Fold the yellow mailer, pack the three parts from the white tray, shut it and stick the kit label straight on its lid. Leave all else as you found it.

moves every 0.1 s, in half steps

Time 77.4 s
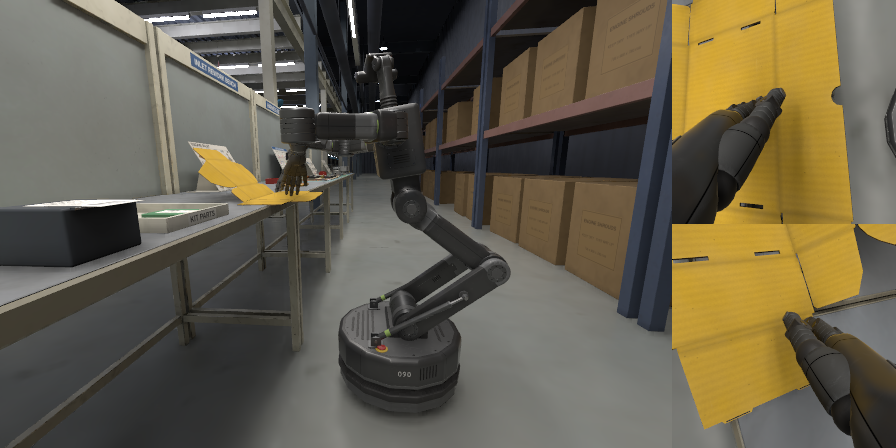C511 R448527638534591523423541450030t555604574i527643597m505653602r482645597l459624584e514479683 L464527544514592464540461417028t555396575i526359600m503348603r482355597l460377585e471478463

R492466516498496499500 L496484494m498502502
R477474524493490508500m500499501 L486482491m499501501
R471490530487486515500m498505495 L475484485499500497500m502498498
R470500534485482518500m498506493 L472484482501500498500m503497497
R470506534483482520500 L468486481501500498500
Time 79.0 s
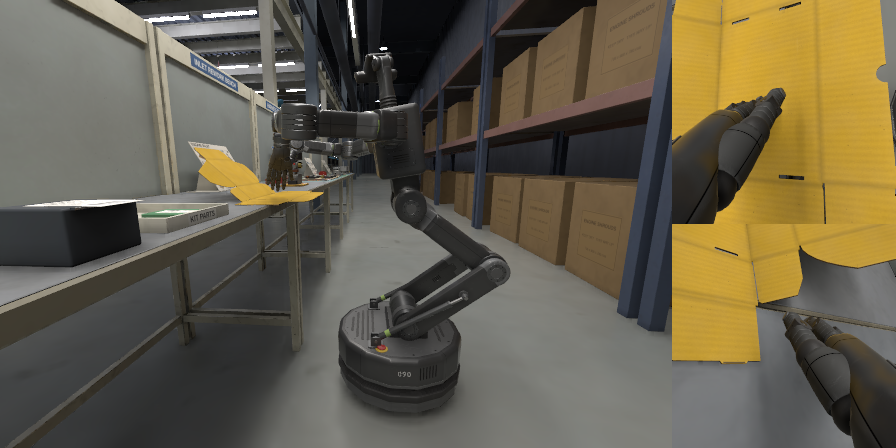C511 R432526654505600505433507426029t555604574i527643597m505653602r482645597l459624584e519483686 L451521537517592463539460417028t555396575i526359600m504347602r482355597l460377585e473476460

R442534483482496517500 L500512494
R425548477476496521500e459538471 L500516494498502499500
R425544477476496521500e458538467 L499514496
R429542474476496521500 L502512494
R435538468478496520500 L502514494498500499500
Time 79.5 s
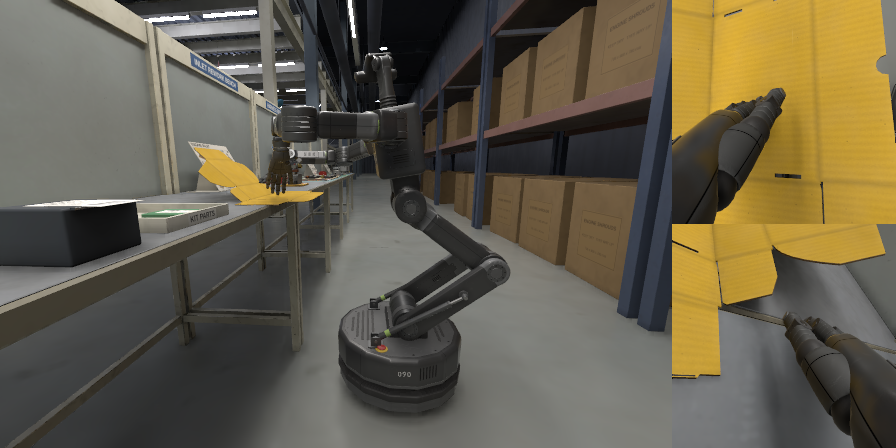C511 R414536648489598485437481425029t555604574i527643597m505653602r482645597l459624584e510493679 L451525536517591462538458417028t555396575i526359600m504347602r482355597l460377585e473478459

R442528447484496518500 L501514496
R453520427487496513500 L501516498
R458512418490496511500 L503514497
R462510420488496511500 L503518497
R465506421485494512500e468522458 L501518498
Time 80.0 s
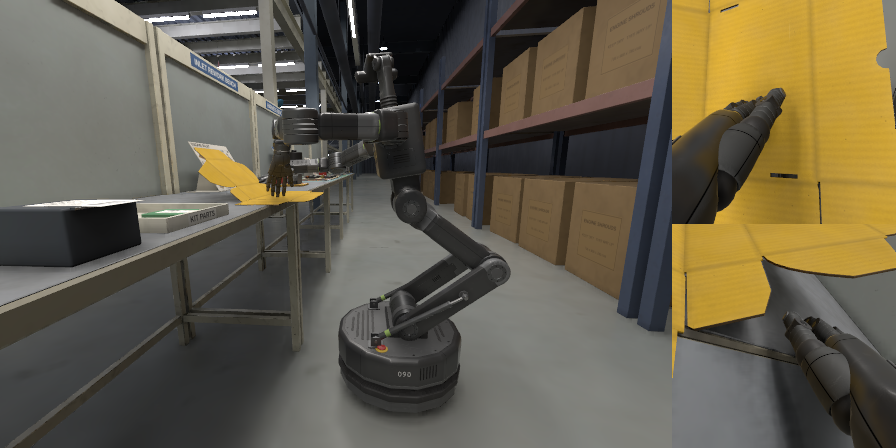C511 R401542631478594472443465426029t555604574i527643597m505653602r482645597l459624584e500501667 L451528536516592463539460417029t555396575i526359600m504346601r482355597l460377585e473479459

R469500422480494515500e474524459
R473492423475492517500 L503514499m499501502
R477486429475492517500
R493464458488490511500
R509438486502488501500
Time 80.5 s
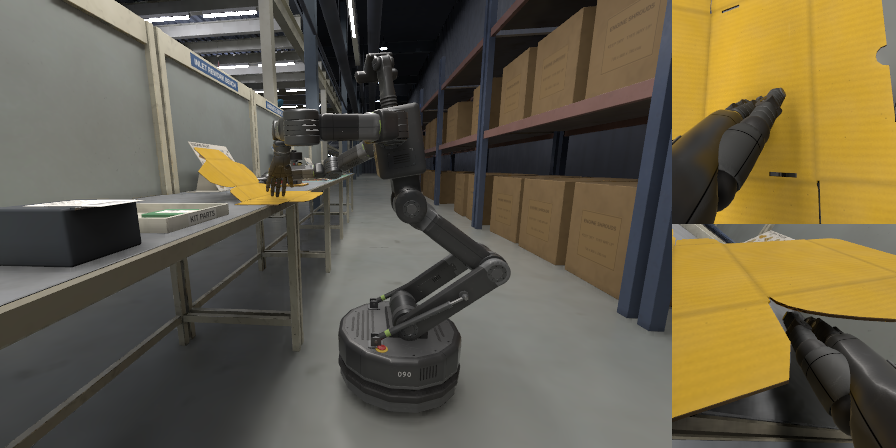C511 R395539612470584455453446430029t555604574i527643597m505653602r482645597l459624584e494507657 L450528535515592465539462416029t555396575i526359600m505344599r482355597l460377585e474480458

R523414506513484494500 L504512499496500494500
R534404507516482491500e494432530 L505518497499500497500
R544400508520482490500t499500500 L504528493509500503500
R551406505521482488500 L507538492519500506500m499503504
R558414503523482489500t502500500 L508544490527500509500
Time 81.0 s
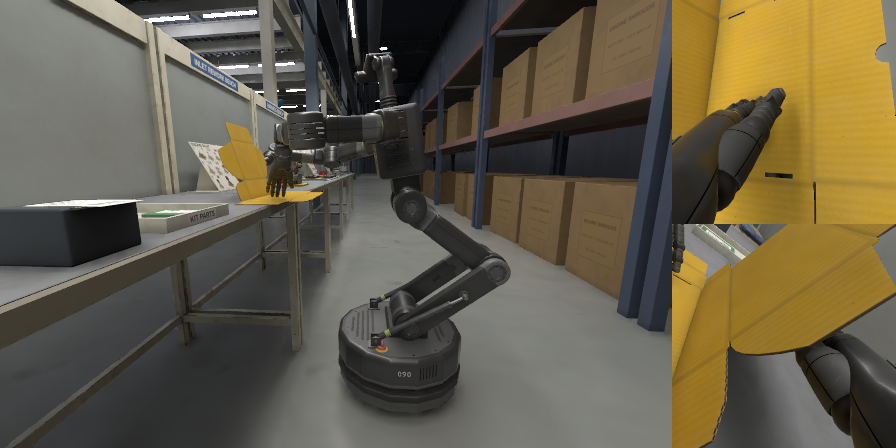C511 R404516614483592464462461417029t554604574i527643597m505653602r482645597l459624584e494491665 L451532535510597476541474412030t555396575i526359600m504344599r482355597l460377585e479483451

R565420501523482489500t501500500 L505546491528500511500
R574428500524482491500 L504546493528500511500m500505506
R581438498524482491500e520450528 L503548497528500511500e544524462
R588454496522486491500t501500500e526460530 L503548499528500511500i501498497m500506506
R593470493522488492500t501500500e533470532 L502548501528500511500
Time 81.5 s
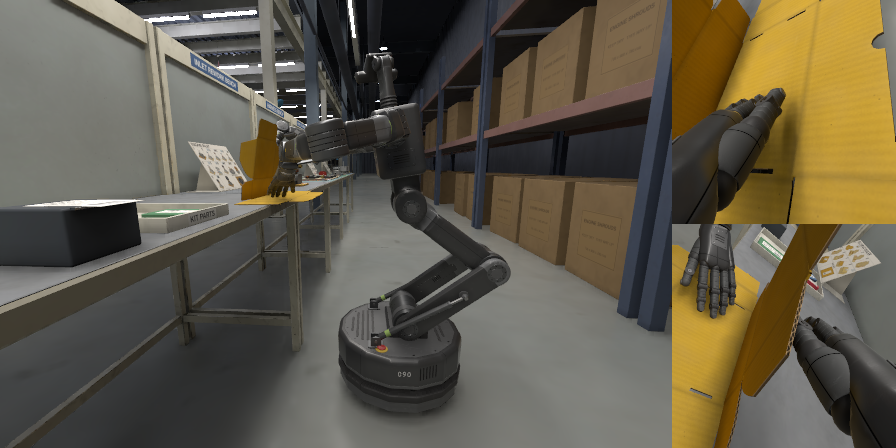C511 R424500614495598483472482406029t554604574i527643597m505653602r482645597l459624584e499479672 L450541536496600507541508409031t555396575i526357597m504344598r482355597l460377585e493490439

R594490491522492492500t502500500e537482534 L501548503528500511500i501499497m500507508
R592504491522494492500e536488531 L501548504528500511500i501499497m500507508
R585516491520494492500t503499500e532492525 L501542504522500510500i501500498m500507508
R576524487520492490500t502499500 L501534504515500505500i501500498m500509509r501502502
R546530482523494482500 L501526503506500502500i501500499m500509509r501502503
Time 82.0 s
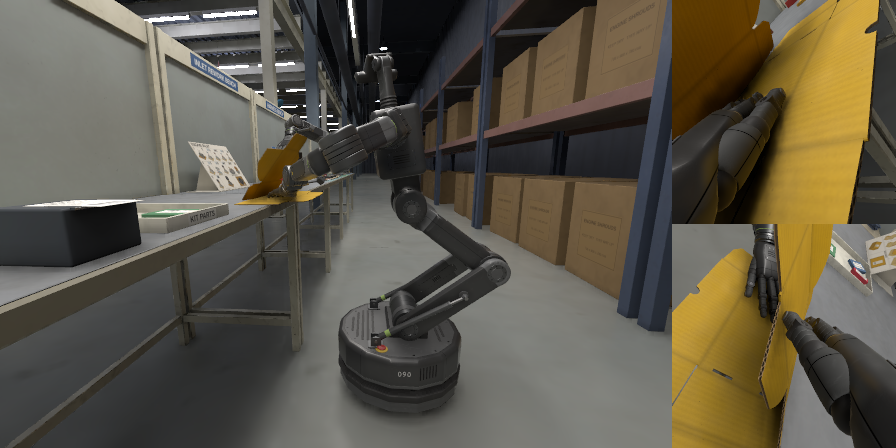C511 R447502613501600502478503402029t556604574i527643597m505653602r482645597l459624584e507476679 L449549538484593534539537416031t555396575i526355595m504345599r482354595l460377585e501496434

R514532477523496474500 Li501500498
R491532472523496470500 Li502499497
R480530472523494470500 Li502499496m501507508r501503504
R478526471525496470500t499500500 Li502498496m501509511
R476522471525498470500 Li501498494m501510511r501504505
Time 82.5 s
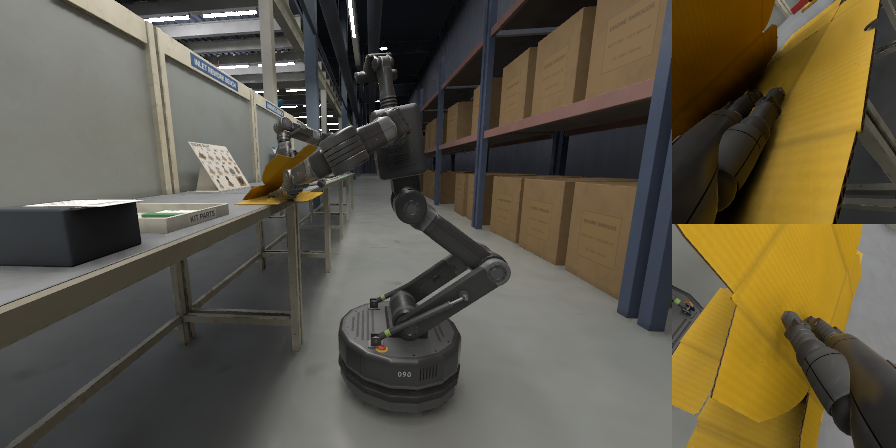C511 R446510607526594523486527405030t557603574i527644597m505653602r482645597l459624584e493474666 L449549538483592536538540417032t555396574i528354592m504344599r482353595l460377585e501497434

R472518470525498470500i499500500 Li500501501
R468518468525500470500 Lt501500500i499502503m501511511
R473522468524502472500 Lm501511512r501504505
R482526471523502474500m499499501 Lt500500501i499502504m501512512
R492522480518500483500m497499502 Lt502501501i499502504m501512513r501505505
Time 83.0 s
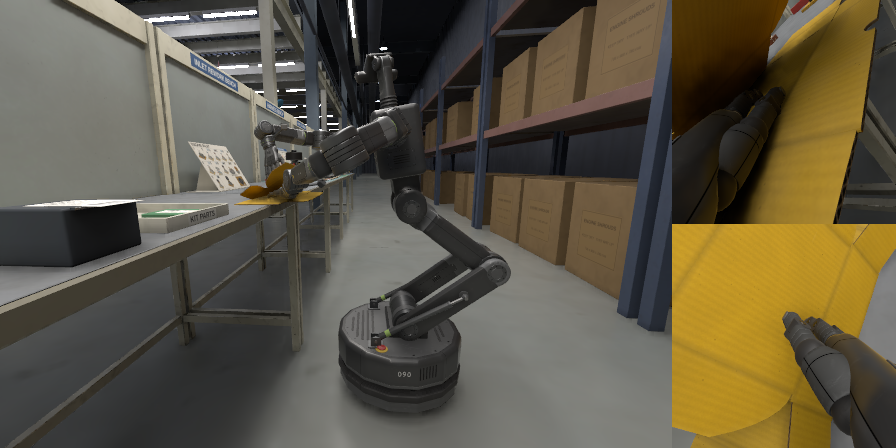C511 R441513600546580538494546411030t556604574i526644597m508653602r482645597l459624584e480473644 L449549538482592536538540417031t556396574i527354593m504345600r482353596l460377585e501497434

Rm496499502 Lm501513513r501506506
Rm492501500 Lt501501500i499503503
Rm490503497 Li500501501r501504504
Rm489504496 Lt499500500i500502502
Rm488505495 L503506492490502492500t499499500i500502503m501512512
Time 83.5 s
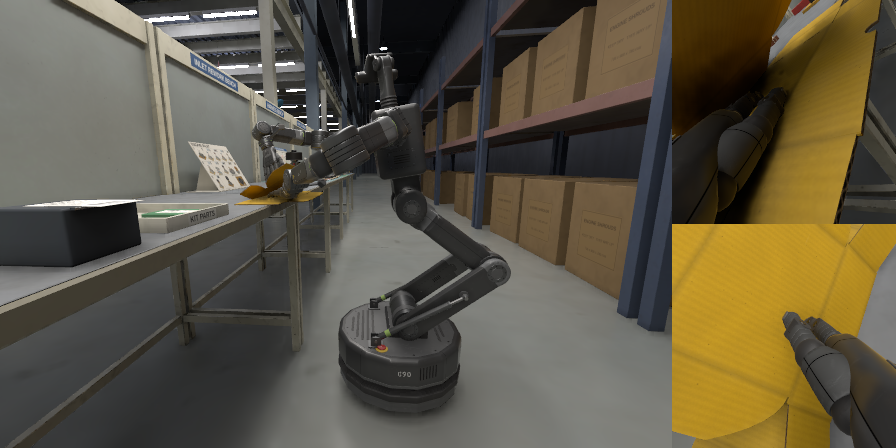C511 R440513599549578538494546412028t556604574i526644597m511650605r482645597l459624584e479473642 L449549539482591536538540417031t557397574i527355595m504346601r482355597l460377585e501497434

L501488485488500492500i500503503
Rm487504495 L496476467488500492500i500503503
Rm489501499 L489478444489500494500i500501501m501511510r501503503
Rm488499500 L484482423491500495500t501500500i500499499m500509508r500498498
Rm488498501 L483486412491500495500i500498498m499505504r499497497
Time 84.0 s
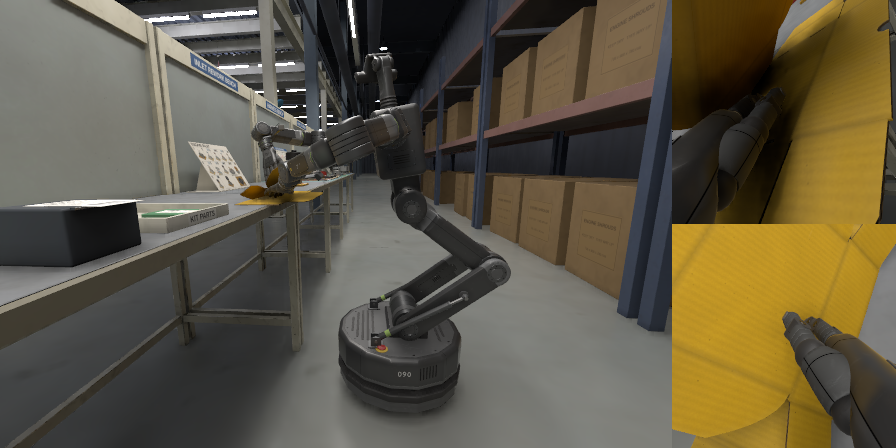C511 R440514599550578539495547412032t556604574i526644597m507657598r482645597l459624584e479473642 L447544528485594531539534415025t556396574i527358598m506354609r483359601l460377585e506491430

Rm488498502 L480488409491498495500m498502502
Rm491497502 L476488408491498495500t498499500m498500500
Rm493495506 L470486418493496496500t499500500m498499499r500499499
Rm495494506 L462480432493496496500m499498498
Rm495494506 L460472455494496498500m500494494
